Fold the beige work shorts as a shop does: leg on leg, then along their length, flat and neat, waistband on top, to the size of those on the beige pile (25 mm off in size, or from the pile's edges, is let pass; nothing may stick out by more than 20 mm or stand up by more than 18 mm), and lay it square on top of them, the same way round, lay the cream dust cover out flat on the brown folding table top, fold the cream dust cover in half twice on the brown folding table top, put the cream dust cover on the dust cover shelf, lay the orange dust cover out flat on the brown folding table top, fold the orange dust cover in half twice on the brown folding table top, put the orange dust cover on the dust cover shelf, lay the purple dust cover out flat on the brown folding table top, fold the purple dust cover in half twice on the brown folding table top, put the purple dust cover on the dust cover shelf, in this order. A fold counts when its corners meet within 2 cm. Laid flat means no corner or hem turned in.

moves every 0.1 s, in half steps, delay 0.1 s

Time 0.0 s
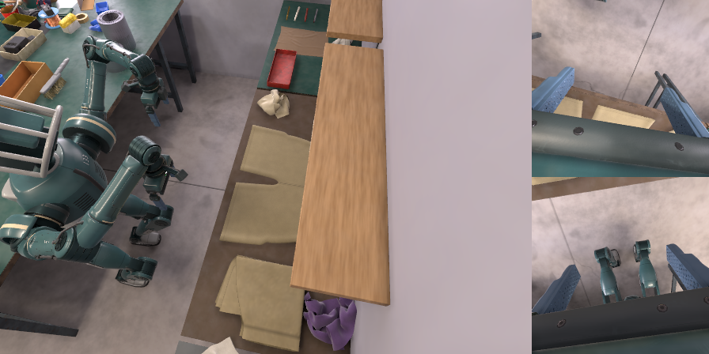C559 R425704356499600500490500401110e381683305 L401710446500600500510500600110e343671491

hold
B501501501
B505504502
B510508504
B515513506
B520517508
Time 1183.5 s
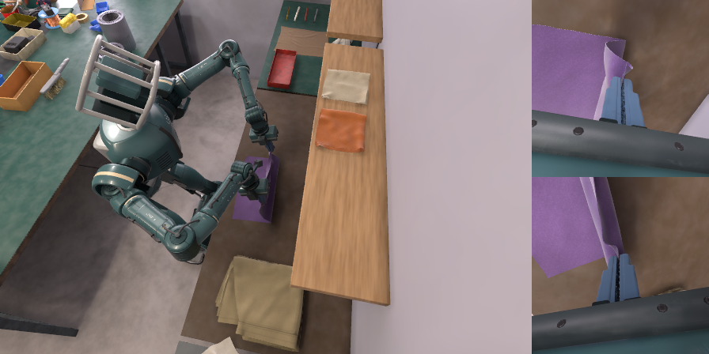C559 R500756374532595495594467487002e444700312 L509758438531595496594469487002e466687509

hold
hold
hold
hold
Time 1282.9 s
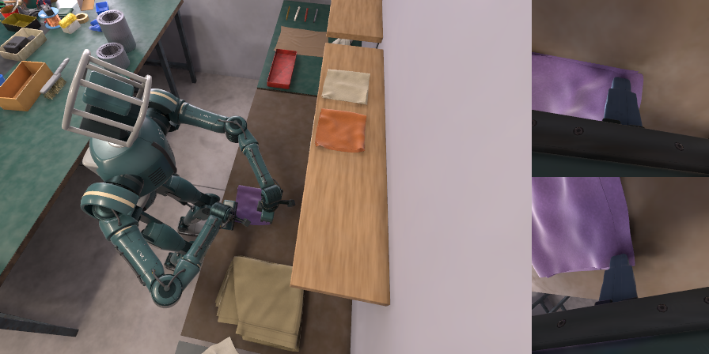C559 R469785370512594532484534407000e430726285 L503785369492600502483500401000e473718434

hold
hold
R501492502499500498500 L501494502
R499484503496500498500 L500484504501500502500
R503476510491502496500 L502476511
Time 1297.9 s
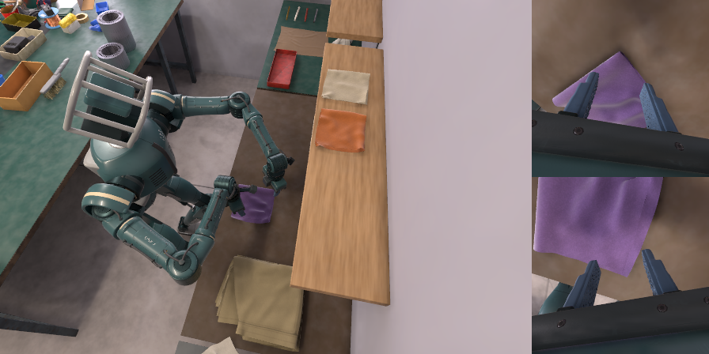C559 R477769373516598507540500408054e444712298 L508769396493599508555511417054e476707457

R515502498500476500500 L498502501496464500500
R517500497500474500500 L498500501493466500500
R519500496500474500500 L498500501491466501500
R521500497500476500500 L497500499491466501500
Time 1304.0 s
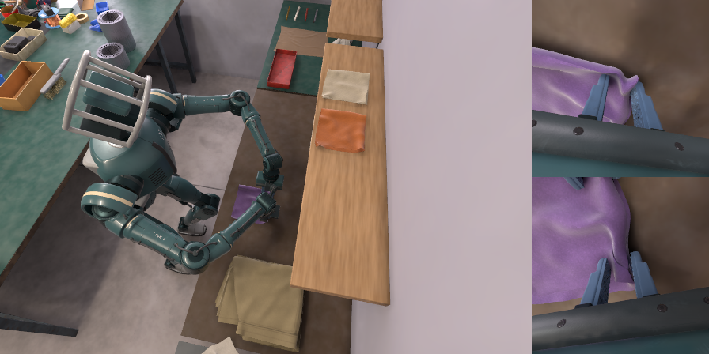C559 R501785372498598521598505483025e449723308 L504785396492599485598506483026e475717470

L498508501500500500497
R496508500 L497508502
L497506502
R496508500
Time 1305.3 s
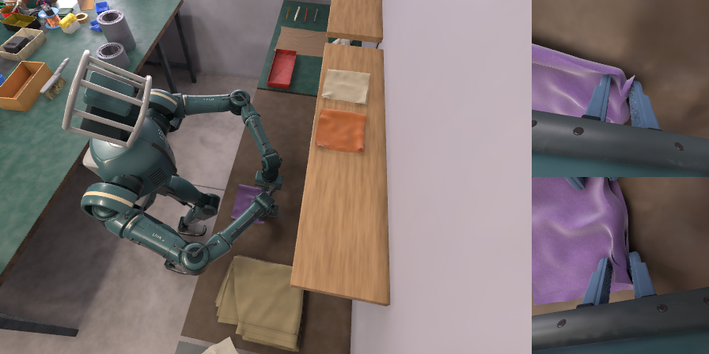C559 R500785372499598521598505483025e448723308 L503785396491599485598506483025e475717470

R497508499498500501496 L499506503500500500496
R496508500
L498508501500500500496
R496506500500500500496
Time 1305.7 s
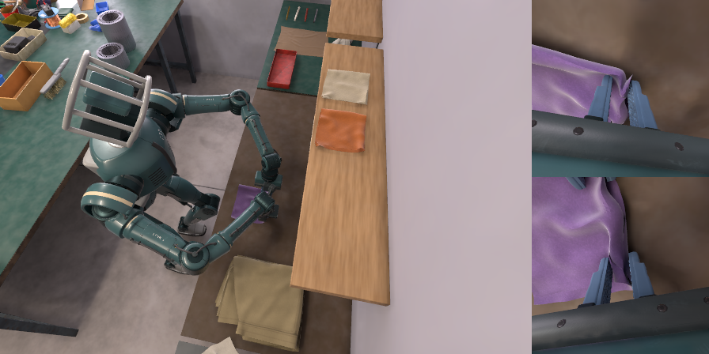C559 R500785373499598521598505483022e448723308 L503785396491599485598506483019e475718470

L499506503502500499496
R495508499501500502496
L498506501500500500496
R495508499498500501496
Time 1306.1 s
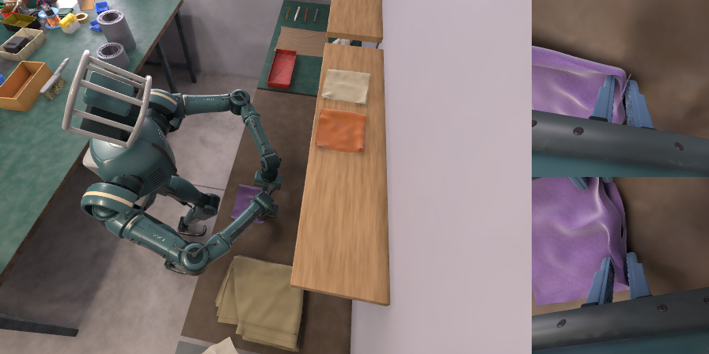C559 R500785373499598522598505483018e448723307 L502785396492599486598506483013e475717470

R494508501 L498508504500500500497
R493508500 L497506502
L497508502501500502497
R495508499499500503496 L497508502
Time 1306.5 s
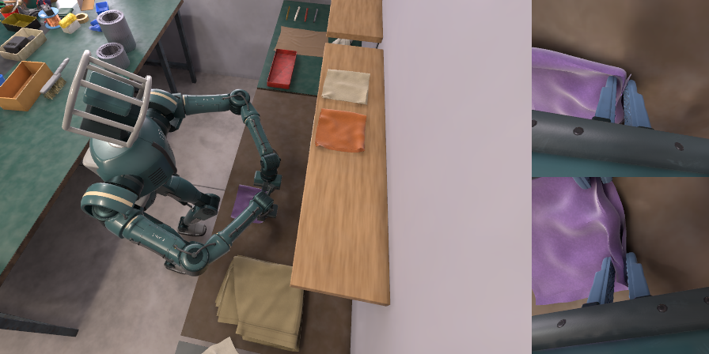C559 R499785373500598521598504482016e448723307 L502785396492599485598506483010e474717471

L495506503
R494506501
L497508502500500500497
R496508500500500500496
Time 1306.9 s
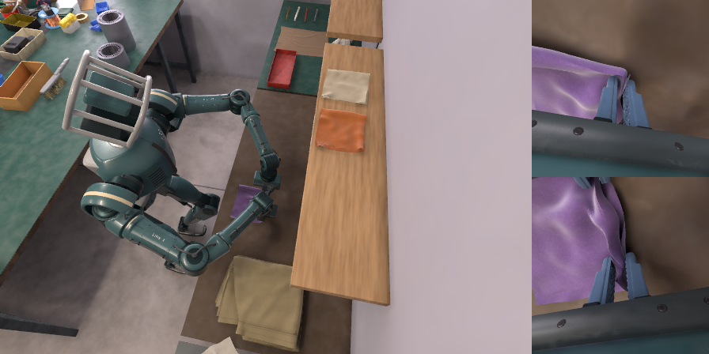C559 R499785373499598521598505482015e448723307 L502785396492599485598506483008e474717471

hold
hold
R496508498499498503500
R496508498499498503495 L498508504501500502497
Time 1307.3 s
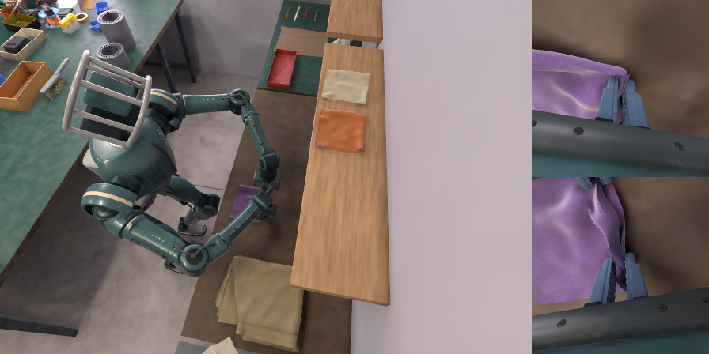C559 R499785373499598521598504483013e448723307 L502785396492599485598505483008e474717471

L498506504501500502504
hold
hold
R497506499498500501497
R497506499498500501497
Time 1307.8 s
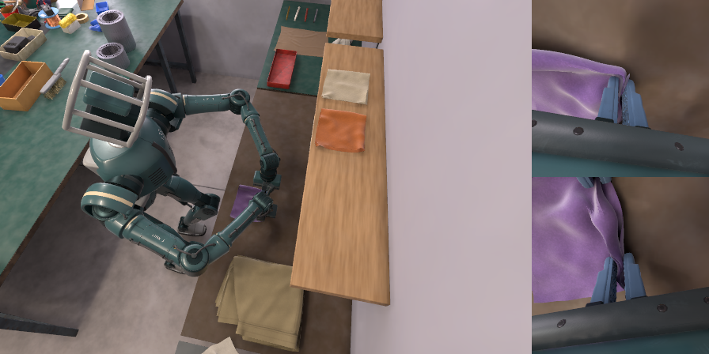C559 R499785373499598521598505483010e448723307 L501785396492598485598506483007e474717471

R497508499498500501497
hold
R496508498501500502497
R496506498501500502504
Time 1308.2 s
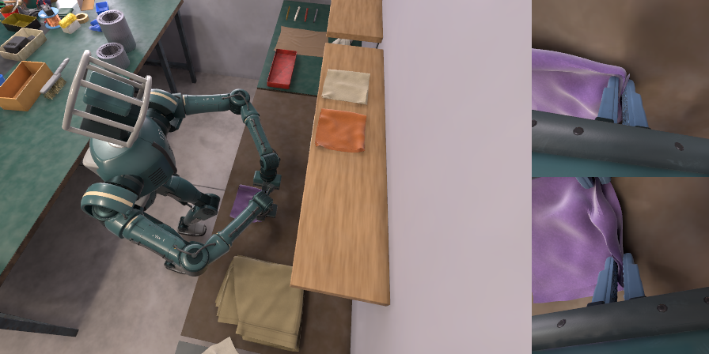C559 R499785373499598521598505483007e448723307 L501785396492598485598506483007e474717471

R496506498498500501504
hold
R497506499498500501504
R497506499
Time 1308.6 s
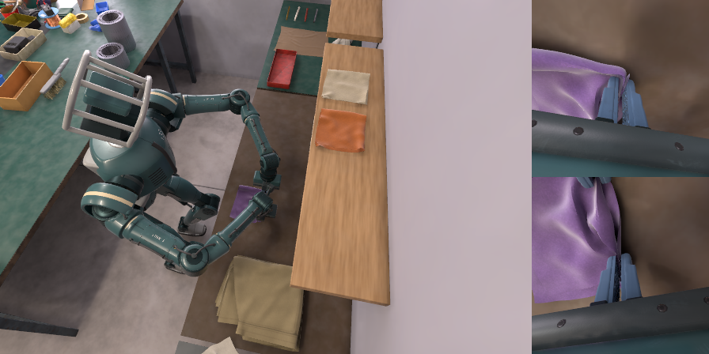C559 R498785373499598521598505482004e448723307 L501785396492598485598506483007e474717471

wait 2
R495502499 L497502502502500499500
R493496500 L493494504
R491488501499498498500 L491486505502500496504
R490480499498498497504 L491478505501500495500
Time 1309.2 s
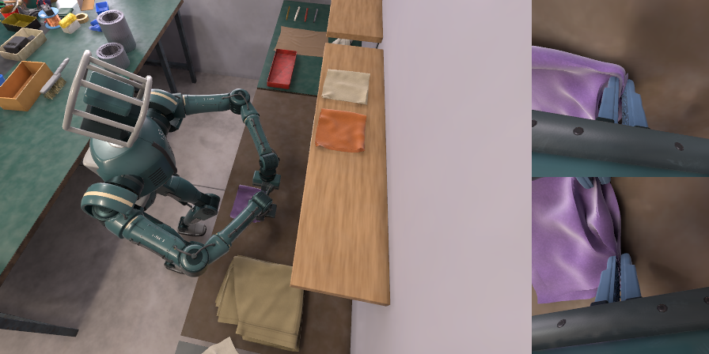C559 R498784373499598521598505483004e448722306 L500784396492599485598505483006e474716472

R490476499497500495500 L490474503501500495504
R489476502499500494500 L492472502499500494500
R489474502499500494500 L490476503499500494504
R489474502 L490476503500500496500
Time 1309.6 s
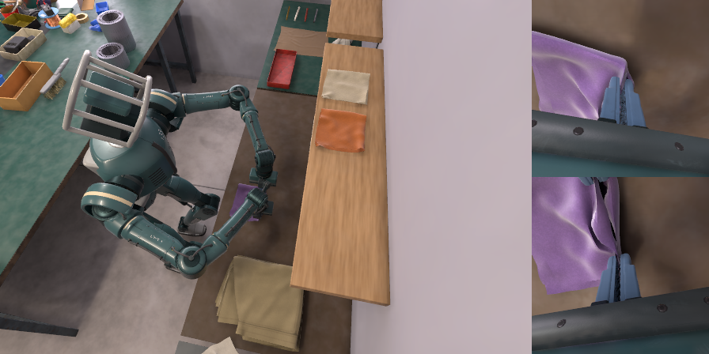C559 R495778373504598520599499483003e447719303 L498778397498599485599500483004e474713475

R489478502498500497500 L492478502501500497500
R492482502 L494480501501500497500
R494484501499500498500 L494484501
R496490500 L497490502499500498500
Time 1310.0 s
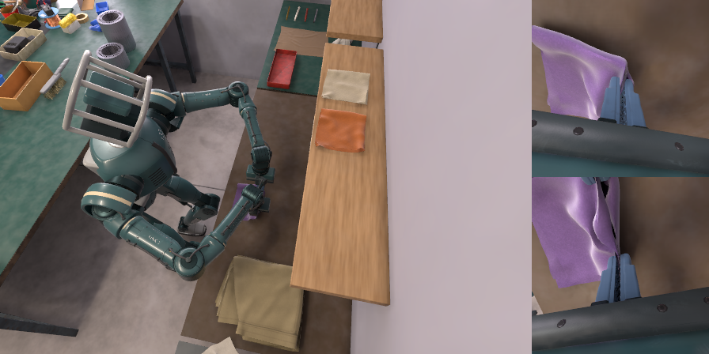C559 R493774374506598519598497483003e446717302 L497774397500599485599498483004e473711476

R497496499 L498496501
R500498500
hold
R500500500
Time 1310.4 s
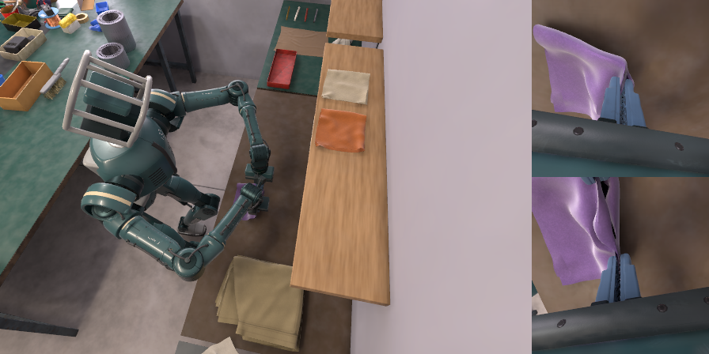C559 R493773374506598519598497483003e446717302 L496773397500599485599497483004e473711477

R500502500
R502506499 L502506499
R505510497501500502500 L504512500501500502500
R510516497502500503500 L508518498500500504500
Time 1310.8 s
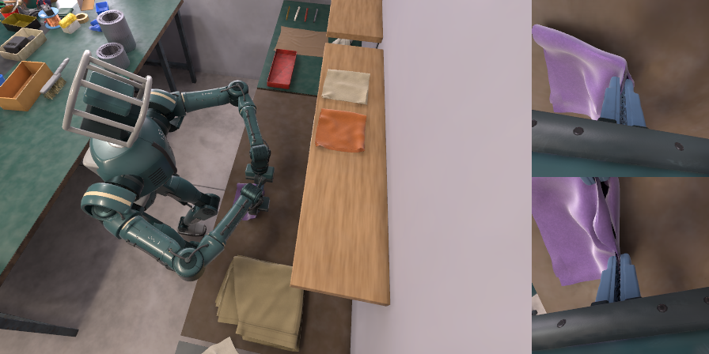C559 R493774373506598519599498483003e446718302 L497774397500599485599498483004e473712476

R512520497502500503500 L511522498501500506500
R514522496500500504500 L512524497501500506500
R516522495501500506500 L512524497501500506500
R516520495501500506500 L515522498501500506500e502506487
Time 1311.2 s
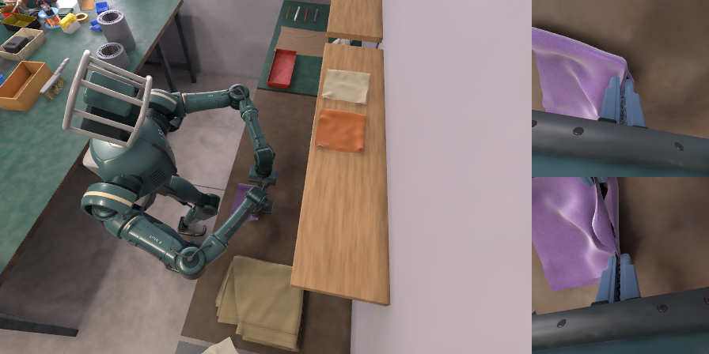C559 R496779373502598520599502483003e447720304 L499779396495599485599503484004e474715474

R517520497501500506500 L515520498501500506500
R516518495501500506500 L513518499501500506500
R514514496501500506500 L512514497501500506500
R512510497 L511510498
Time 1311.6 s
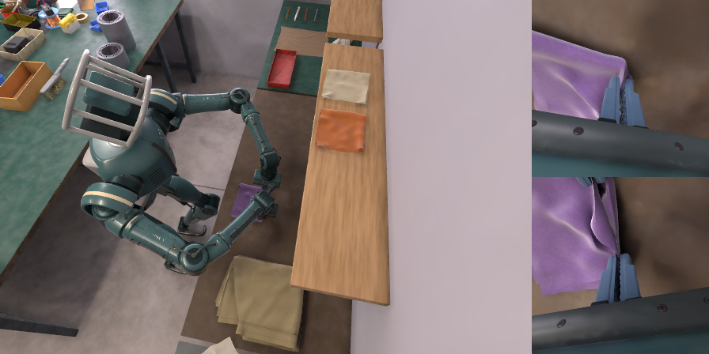C559 R500782372497598521598507483003e448722308 L502783396490598486598508483004e475716470

R508508498501500502500 L507508500501500502500
L504506500501500502500
hold
hold
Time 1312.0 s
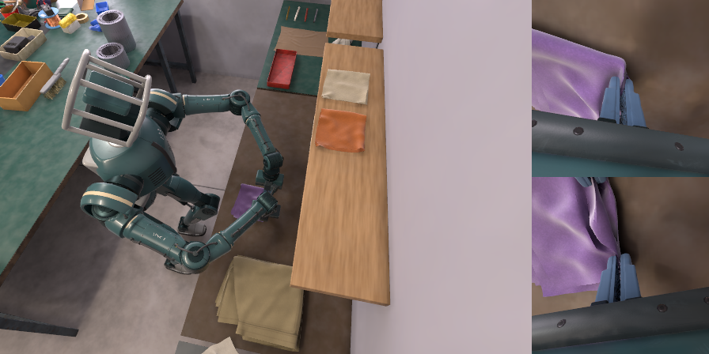C559 R501783372496597522598508483004e449723309 L503783396489598486598509483004e475717469

hold
R506500499500500500540
R510500497499500498540
R512498497499500498540
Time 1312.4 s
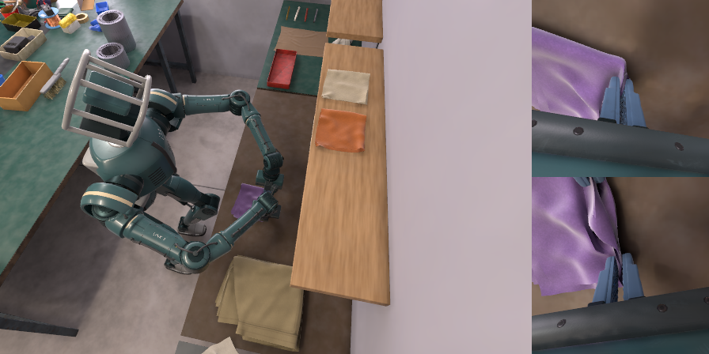C559 R502783372496598522598507483017e449723309 L503783396489598486598509483004e475717469

R515498498499500498533
R518498499499500498500
R515498498498500497500
R512498497
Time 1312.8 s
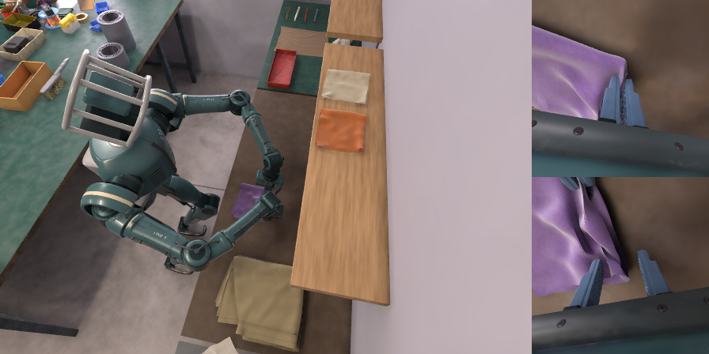C559 R505783371498598521598506483050e450723311 L503783396489598486598509483004e475717469

R509498499
hold
hold
hold
R506496499499502498500
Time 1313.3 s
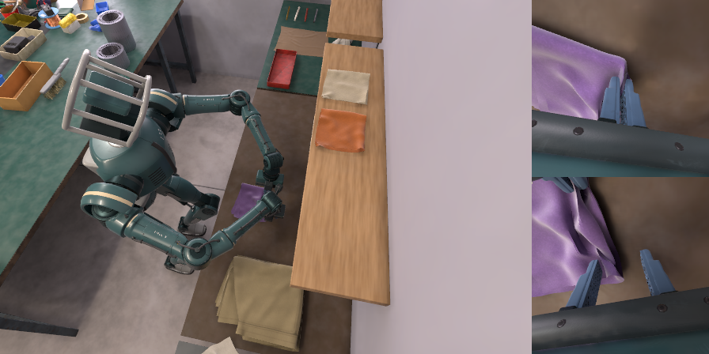C559 R506782371498598521598505483050e450722311 L503783396489598486598509483004e475717469

R511488498e504486502
R507478500500500496500
R499470503500500496500
R492466502500500496500
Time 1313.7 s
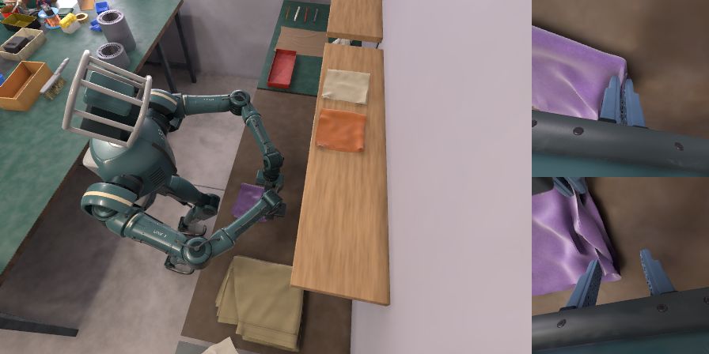C559 R507778371501598520598502482050e450719310 L503783396489598486598509483004e475717469

R486466504
R485470502499500498500
R488476503499500498500
R490484503
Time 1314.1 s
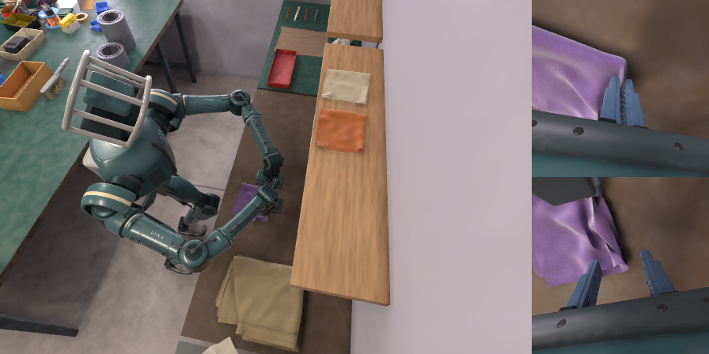C559 R504771372504598520598500482050e449716308 L503783396489598486598509483004e475717469

R494488501
R496494500500500500500
hold
hold
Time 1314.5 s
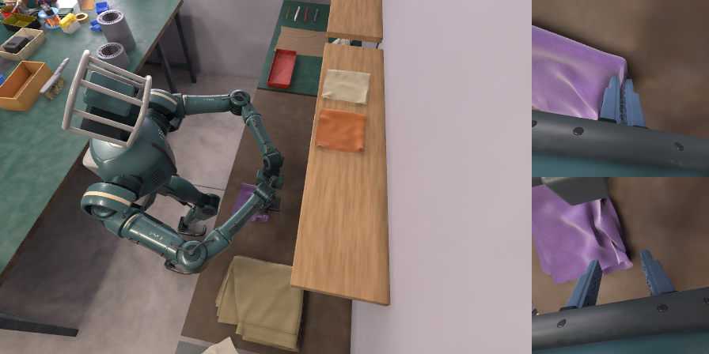C559 R503770372504598519598500482050e449715307 L503783396489598486598509483004e475717469

hold
R493502500500500500460
R484502500500500500460
R475504501500500500460
R469506502498500501463
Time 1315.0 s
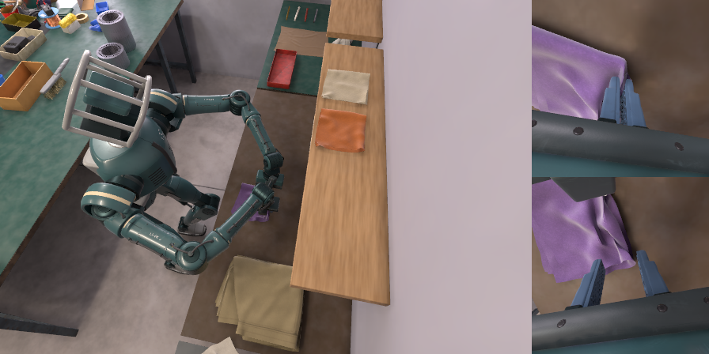C559 R500770372504598519598500482032e448716305 L503783396489598486598509483004e475717469

R466508501e490494483
R468510500497498499500
R468512500
R466514501497500502500
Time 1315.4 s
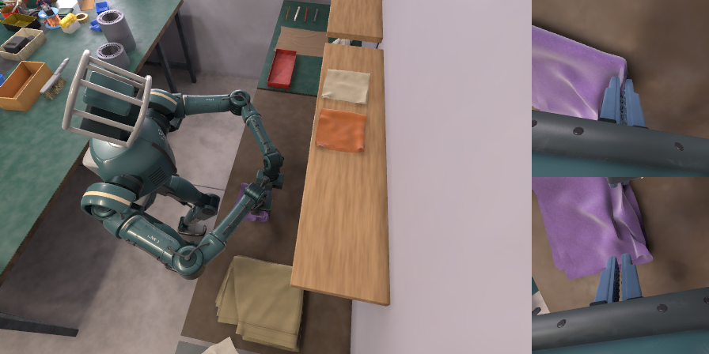C559 R492772372504598518599499483000e446715301 L503783396489598486598509483004e475717469

R468516500
R470518501498500501500
R471520503
R471522503498500501500
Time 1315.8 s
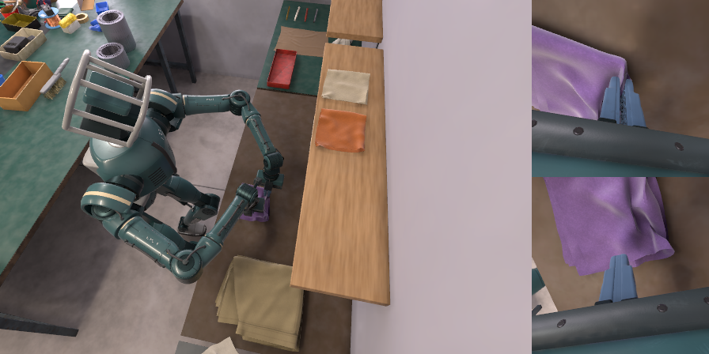C559 R486775372504599516598499483000e444717299 L503783396489598486598509483004e475717469

R475524501
R479528500498500501500
R487530501
R495526503
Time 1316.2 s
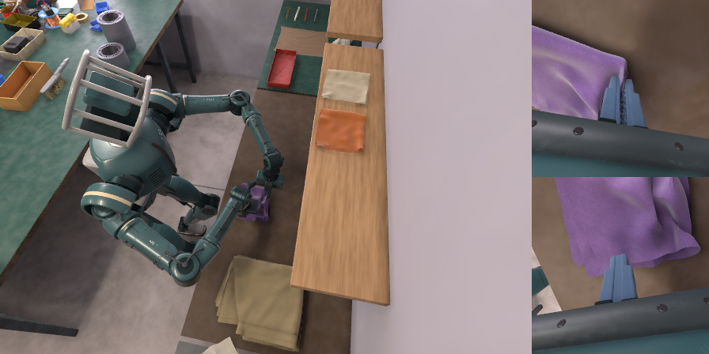C559 R481781373503599515598499483000e443720298 L503783396489598486598509483004e475717469

R499520503
R500514500
R502508499
hold
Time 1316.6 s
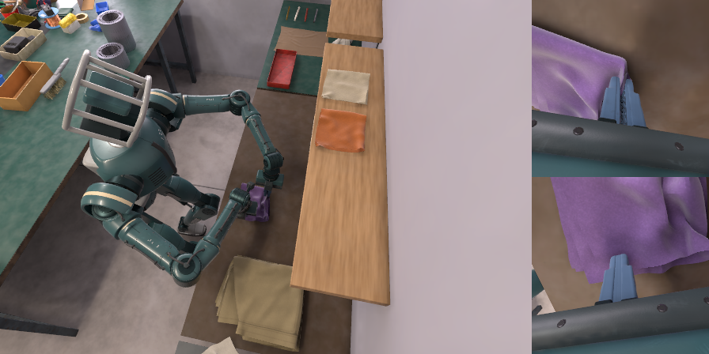C559 R480784373503599515598499483000e443721299 L503783396489598486598509483004e475717469

hold
hold
R500502500
hold
hold
R500502500
hold
R500504500
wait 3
R497502502
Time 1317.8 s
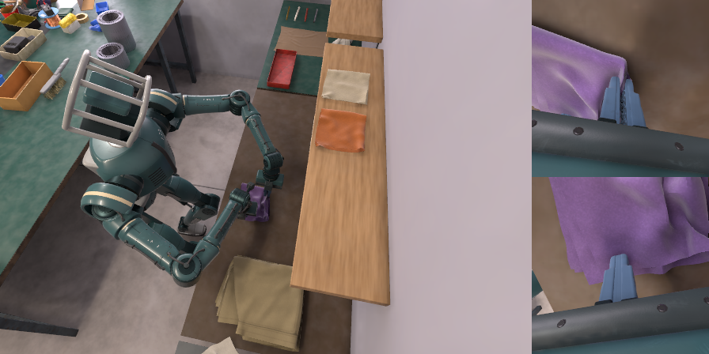C559 R481785373503599515598499483000e443722299 L503783396489598486598509483004e475717469

R496502505
R494502506
R492502507
R491502505
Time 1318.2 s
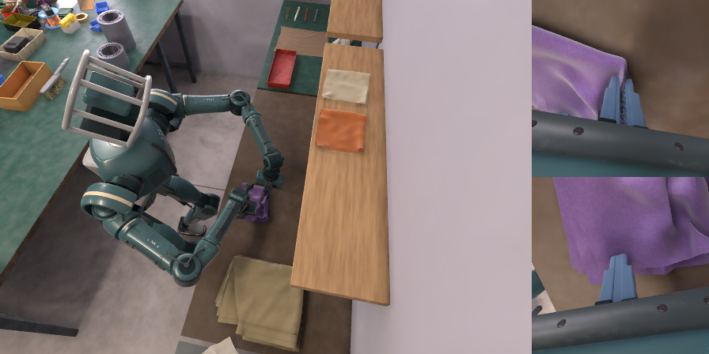C559 R479785374503599515598499483000e444722299 L503783396489598486598509483004e475717469

R493502504
R494502506
R494502506
R494502506
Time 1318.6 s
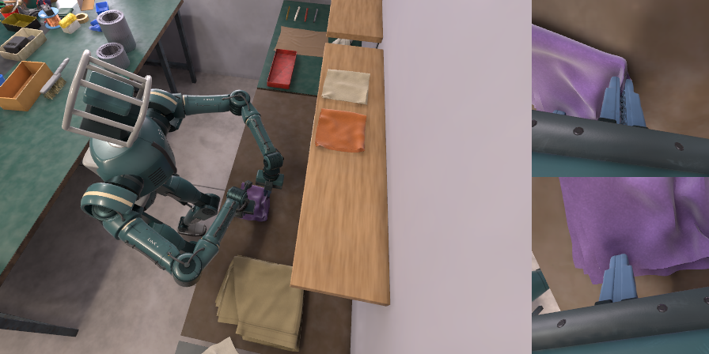C559 R478785375503599515598499483000e444722299 L503783396489598486598509483004e475717469

R494502506
R492502507
R492502507
R492502507
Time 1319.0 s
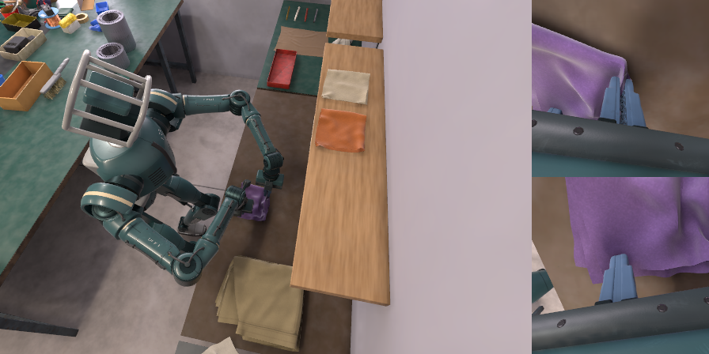C559 R476785376503599515598499483000e444722300 L503783396489598486598509483004e475717469

R493502504
R497502502
hold
hold
R500490500
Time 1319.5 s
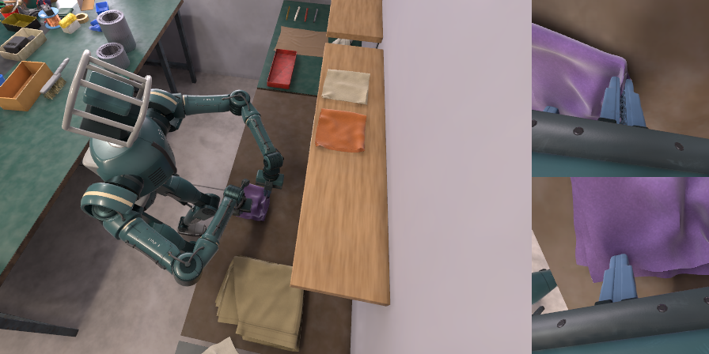C559 R475785377503599515598499483000e444722300 L503783396489598486598509483004e475717469

R500480500
R502476499
R502480499
hold
